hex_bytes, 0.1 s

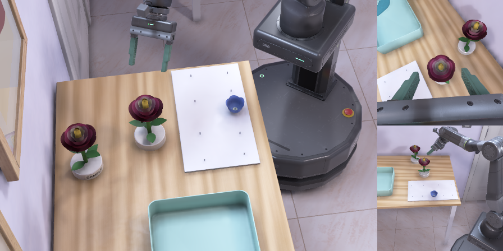R -156 1209 1148, -19 78 -60, -96 -1 29, 80. Camera 1477, -3 79 61, 100 4 0

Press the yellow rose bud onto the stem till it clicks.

done
